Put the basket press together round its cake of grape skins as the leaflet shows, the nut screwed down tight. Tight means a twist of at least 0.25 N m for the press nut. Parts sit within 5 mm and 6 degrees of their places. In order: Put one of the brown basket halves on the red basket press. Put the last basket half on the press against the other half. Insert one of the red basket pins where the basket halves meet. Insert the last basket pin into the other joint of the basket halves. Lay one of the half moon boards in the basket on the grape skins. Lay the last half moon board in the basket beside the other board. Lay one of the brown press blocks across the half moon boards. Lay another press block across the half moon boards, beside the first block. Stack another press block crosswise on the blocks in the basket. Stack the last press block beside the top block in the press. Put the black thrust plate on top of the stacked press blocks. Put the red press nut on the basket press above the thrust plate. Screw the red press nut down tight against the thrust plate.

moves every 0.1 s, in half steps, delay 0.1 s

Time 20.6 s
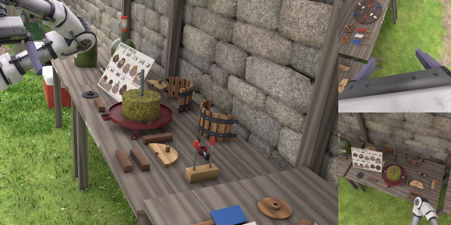C524 R416570444545576453433493426110e430567541

hold
R500494500
R500480500e500480500
R500464500e500462500
R500454500e500454500
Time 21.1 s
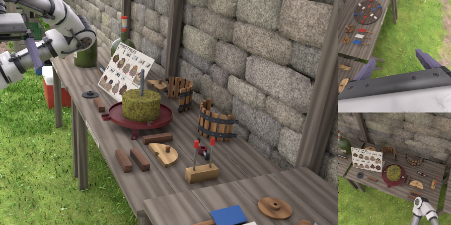C524 R416565444545576453433493426110e430563541

R500456500e500458500
R500464500e500462500
R500482500e500478500
hold
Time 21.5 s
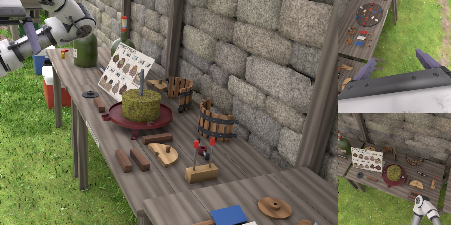C524 R416558444545576453433493426110e430556541

hold
hold
hold
hold
B502502500
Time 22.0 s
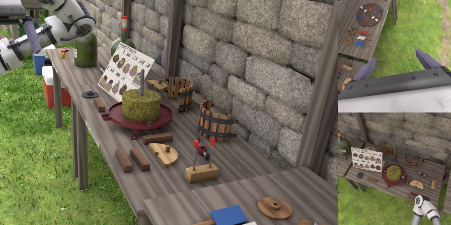C524 R416558444545576453433493426110e430556541

B507507501
B514513501
B521519501
B527525502
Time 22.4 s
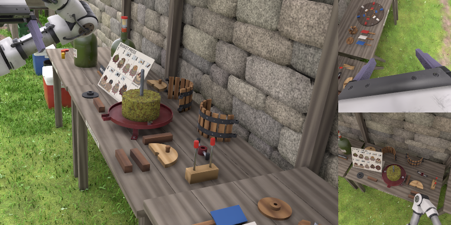C524 R419558451545576453434493426110e433556548

B532529503
B536533503
B540537503
B543540503
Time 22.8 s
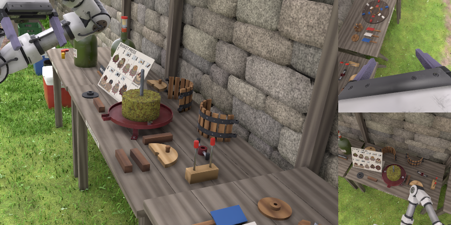C524 R428558470545576454434493425110e442556567

B546542503
B547543503
B547543503
B546542504
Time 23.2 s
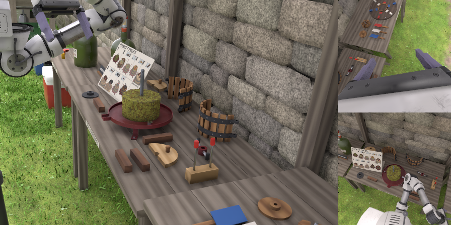C524 R440558495546576454435493424110e453556593

B544541504
B542539503
B539536502
B535532502
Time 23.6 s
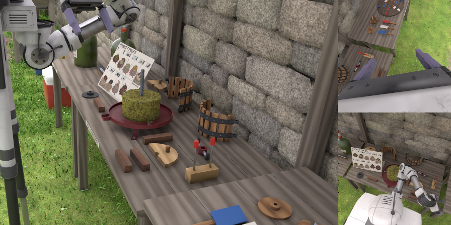C524 R451558519546576454436493424110e462556616

B530528502
B524523502
B519517502
B513511501
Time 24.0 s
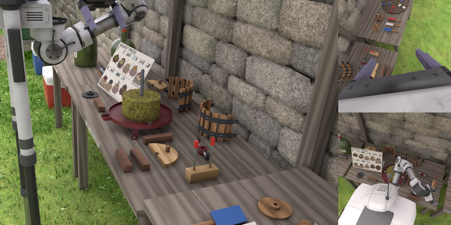C524 R457558533546576454436493423110e468556631

B506506500
hold
hold
hold
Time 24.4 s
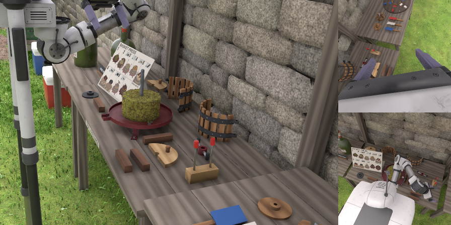C524 R458558535546576455436493423110e469556632

hold
hold
hold
hold
hold
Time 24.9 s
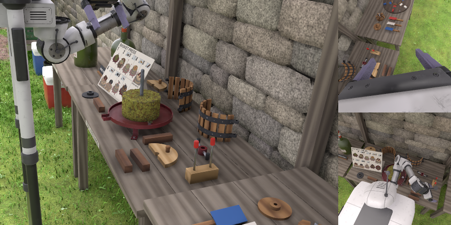C524 R458558535546576455436493423110e469556632

R513512515
R524526530502502501500
R539542551507506504500e481542567
R548552563514508506500e461534585
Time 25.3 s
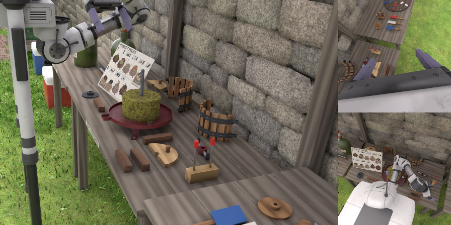C524 R463563541545578456435494425110e468562640

R550554568524510509500e459526577
R546552568531512511500e461510556
R543548564535510510500e463494543
R542546562534510508500e468492533
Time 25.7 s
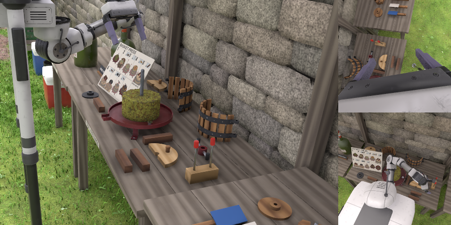C524 R473575555536588469429504430110e459565653

R545546566532512503500e461488535
R553550571527514498500e462508541
R556552573514518498500e456532553
R557554568501522502489e454558560
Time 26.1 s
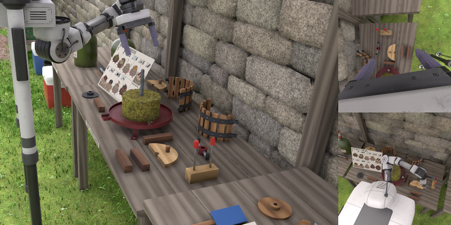C524 R484585570533593482422516440110e451567662

R556552566488524508500e461588556
R553552565483524512473
R554554567485522513500
R554556567491518513478
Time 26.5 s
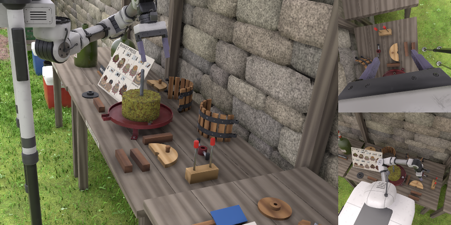C524 R496597584521592468412504453083e444587672

R555554569497512509500
R557554570501506504482
R559554570502502499500
R559556570502500499493
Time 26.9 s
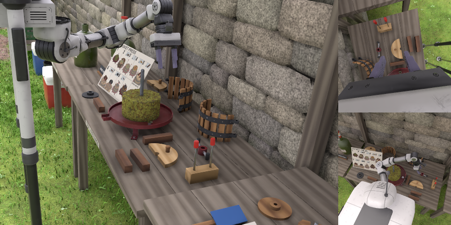C524 R508609599515593466409500458051e441597674

R559556570
R559556570
R560556567499500498500
R560558567
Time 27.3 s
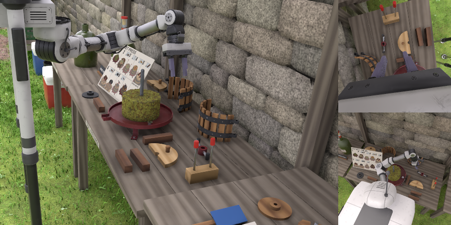C524 R521621614515593466409500458045e439604675

R560558567
R560558567
R560558567
R560560565
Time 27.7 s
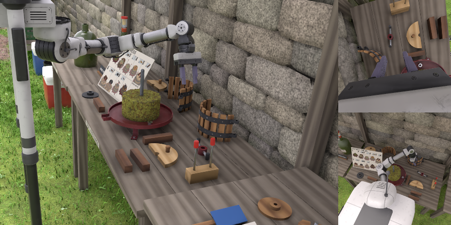C524 R533634628515593466409500459045e441607673

R560560565
R560560565500500500500
R559560563
R555556556
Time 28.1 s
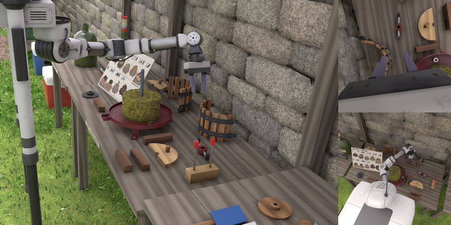C524 R546647643515593465409499459045e448609668

R545546543
R532532530
R520520517
R511512509
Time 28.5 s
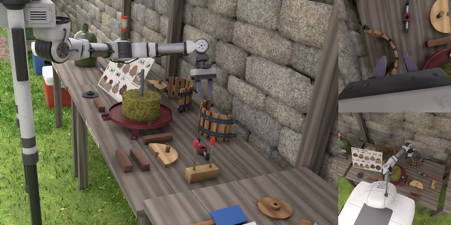C524 R553654650515593466409500459045e453609663

hold
hold
hold
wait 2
Re500478506
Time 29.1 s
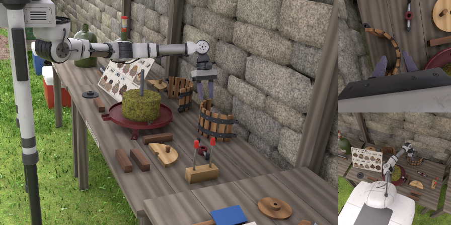C524 R553655650516593466409500458045e454609663

Re497460511
R500500500e497454511
Re500452508
Re502450506
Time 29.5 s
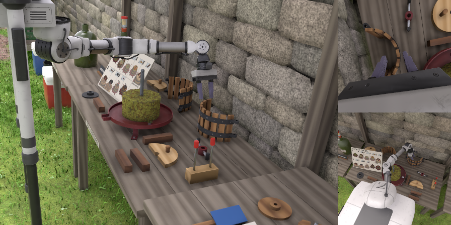C524 R553655650516593466409500458045e453600665

R500500500e502454501
hold
Re502478499
hold
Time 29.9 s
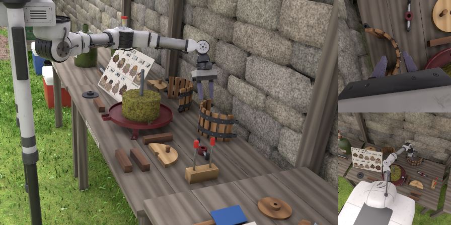C524 R553655650516593466409500458045e454593665

hold
hold
R489516504498502501500
R479536506
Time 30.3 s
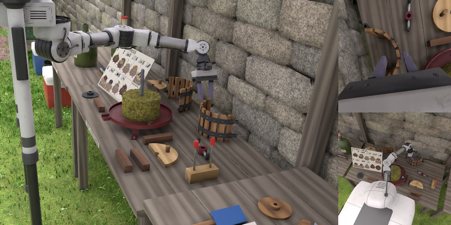C524 R553655650516593466409500458045e454593665

R485554498500502500500
R498560486
R504560480
R507552483
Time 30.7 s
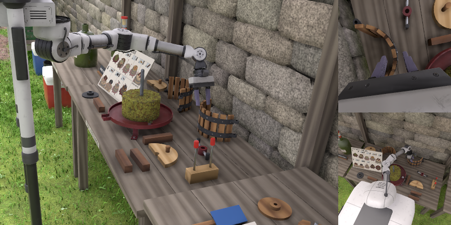C524 R551667649515593466409500460045e452599666

R504536486
R504522493
R501510498
hold
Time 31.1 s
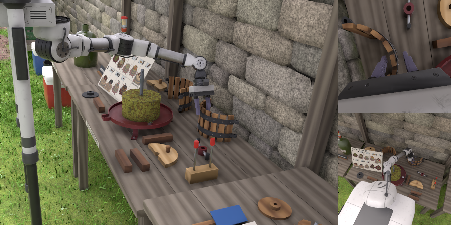C524 R552673647515593466408500460045e454602664

hold
hold
R500500500500502500460
R500500500500502500460
R500500500500500500460
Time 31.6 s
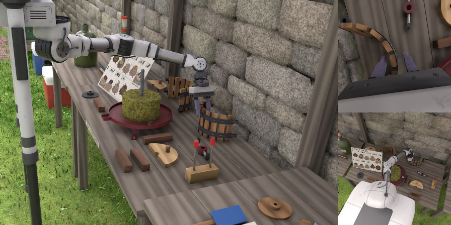C524 R552674647515593466408500460045e454602664

hold
R500500500500500500464
hold
hold
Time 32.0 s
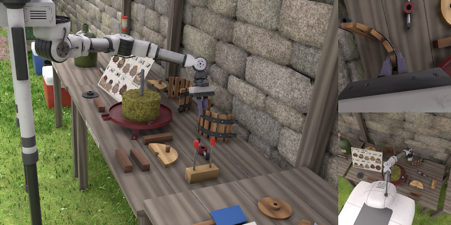C524 R552674647515593466408500460014e454602664

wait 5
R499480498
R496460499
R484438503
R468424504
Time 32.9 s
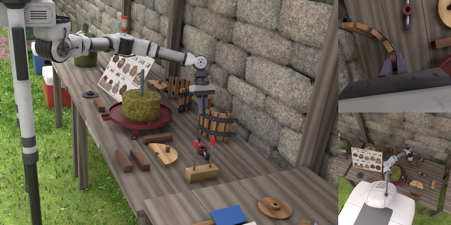C524 R551669646514593466408499460013e452599666

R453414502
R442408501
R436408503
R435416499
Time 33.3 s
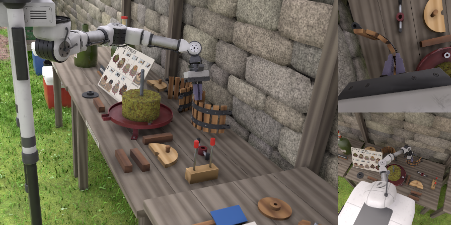C524 R541651647515593466408501460000e440588675

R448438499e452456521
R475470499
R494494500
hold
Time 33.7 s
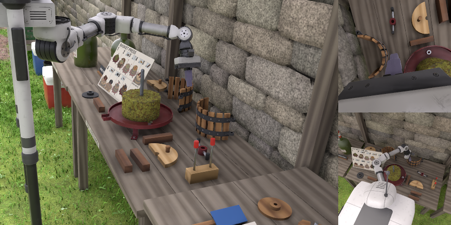C524 R532640647515593466408500460000e433582678

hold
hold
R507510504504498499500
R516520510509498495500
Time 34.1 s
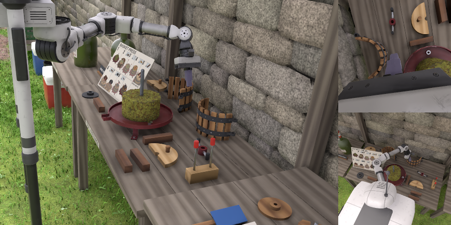C524 R532640647515593466408500460000e433582678

R521526513516496491500
R523526514518496490510
R520526511504498499509
R521528508486500509540
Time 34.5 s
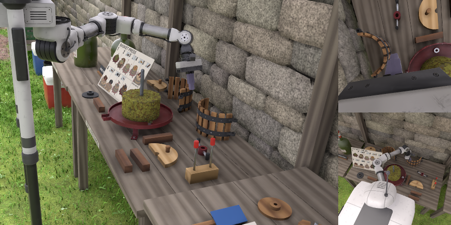C524 R536646649521595476409509458000e436582677

R531542511482500510538
R541554519489500505500
R539552519
R532540515
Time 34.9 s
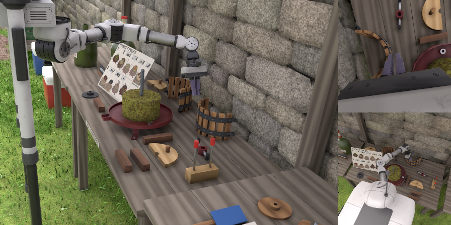C524 R543655652515593466409500458014e445592672

R520526511
R512516507
R506508505
R502502501
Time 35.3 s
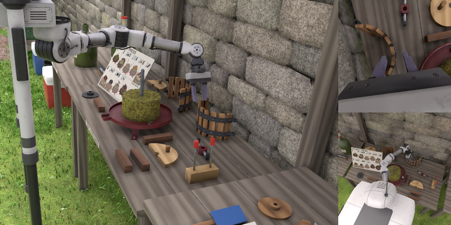C524 R547660654515593466409500458044e448595669

hold
hold
R506520494500498500500
R510544486498496501500
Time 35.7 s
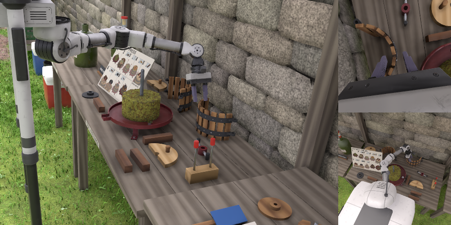C524 R548661654516593467409500458044e449595669

R513556481
R511552482
R508538485
R503524491
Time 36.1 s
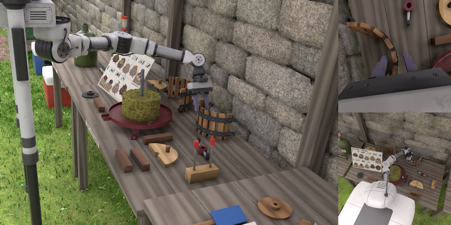C524 R550672650516593466410499457044e452601666

R503510495
hold
R500500500
hold
R500500500500500500460
R500500500500500500460
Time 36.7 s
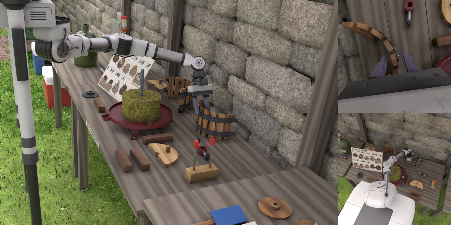C524 R550673650516593466410500457044e452602666

R500500500500500500460
hold
R500500500500500500460
R500500500500500500473
hold
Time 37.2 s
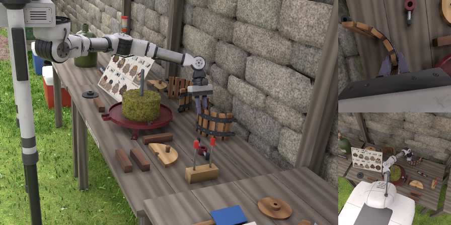C524 R550673650516593466410500457014e452602666

hold
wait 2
R500480500
R498460501
R489436504
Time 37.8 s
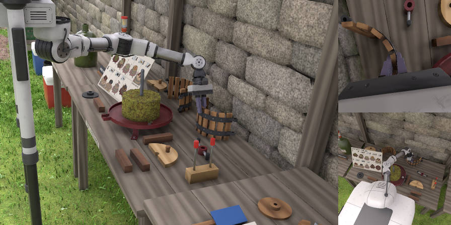C524 R550670650515593466410499456013e452600666

R475424506501500498500
R459414509
R449408510
R440408510
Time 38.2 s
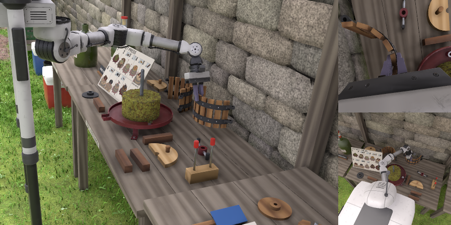C524 R542653651516593467410500456013e443590673

R436408509
R432410510499502498500
R432412510e430444524
R430414509
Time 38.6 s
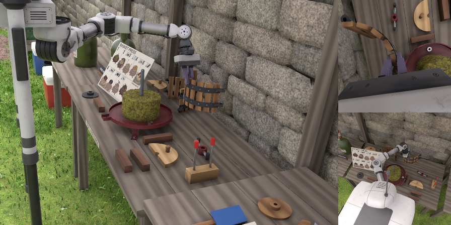C524 R529635653516593466410500457013e428579679

R429414507
R427416508500502500500
R425418508
R422420505
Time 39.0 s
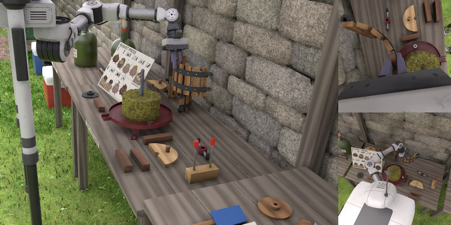C524 R513618655515593466409499458013e414570682

R420424504
R415430503
R411436502499502498500
R406444500
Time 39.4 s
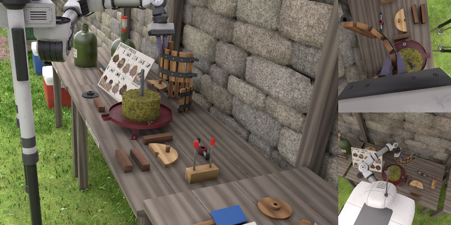C524 R495604655516593466409500458013e397563682

R401456497
R398476494e400494487
R395498492500502500500e399506485
R398524489e397522484
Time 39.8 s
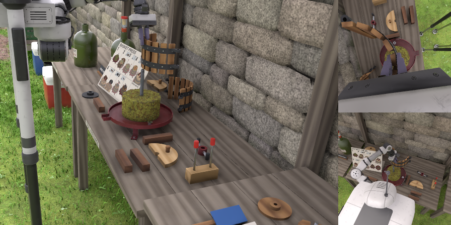C524 R474599654515593466409500458013e376562680

R404544488e400536482
R413560489e408544480
R422570491499502498500e416548478
R433578491e424550477
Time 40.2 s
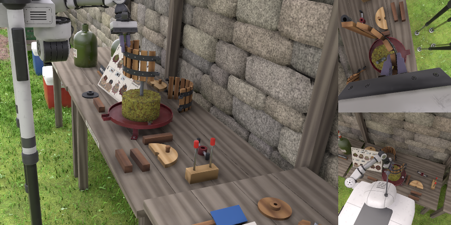C524 R455611651515593465409499459013e357571675

R441584491e432552477
R447590491e442550476
R456592493
R467594495
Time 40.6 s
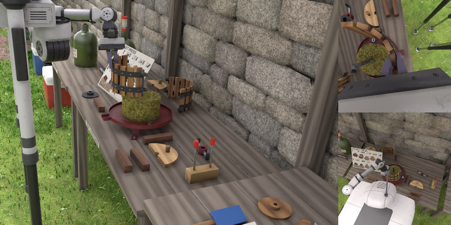C524 R444631650515593465409499460013e344581671

R479594498499502498500
R491578499
R502558499
R504536501
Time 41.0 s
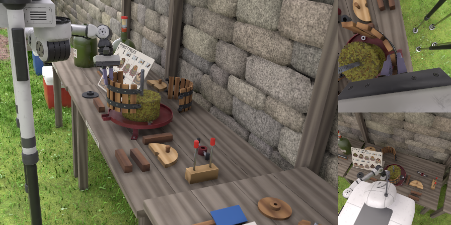C524 R441648649515592465408499460013e342590670

R504520501
R504510501
R504506501
hold
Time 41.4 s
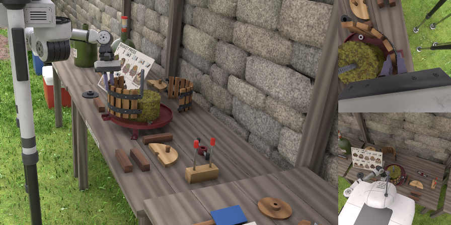C524 R442652649514593465408499460013e343592671

R500500500
hold
hold
R500496500
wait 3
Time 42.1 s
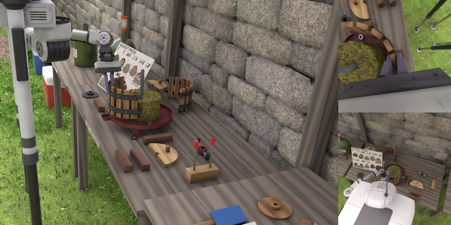C524 R442653649515593465408499460013e343592671

R512508505
R522518512499498498500
R529524514
R532522515
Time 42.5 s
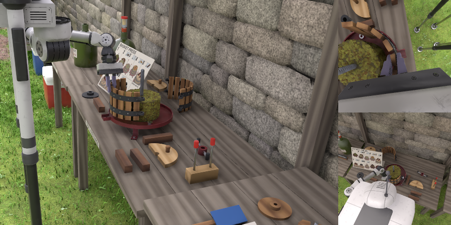C524 R446656651515592465409499460013e347594673

R532516515
R532510515501500498500
R527506515
R522502510
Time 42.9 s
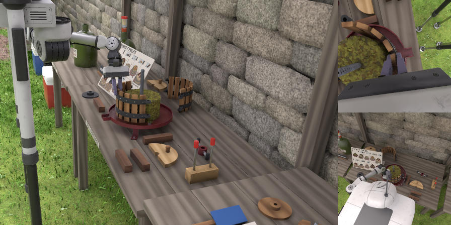C524 R452660654515592465408500460013e353596677

R514502506
R507502502
hold
hold
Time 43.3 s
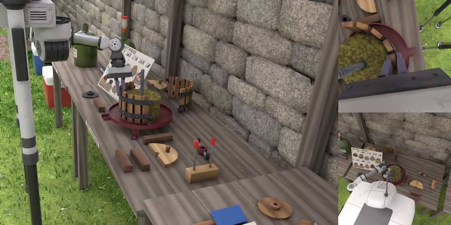C524 R454660655515592465409500460013e355597678

R500500500500500500513
hold
hold
hold
hold
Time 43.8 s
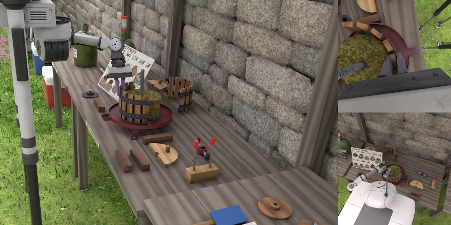C524 R454660655515592465409500460026e355597678

hold
hold
hold
R496482507
R494464514
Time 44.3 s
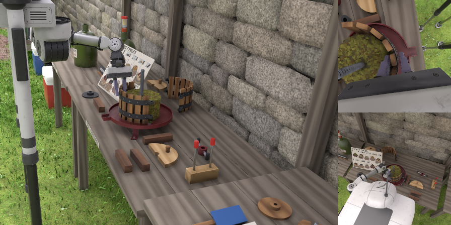C524 R454660655515592465408500460026e355597678

R494450523
R500448527502500501500
R522448544511502501500
R542452556519502500500
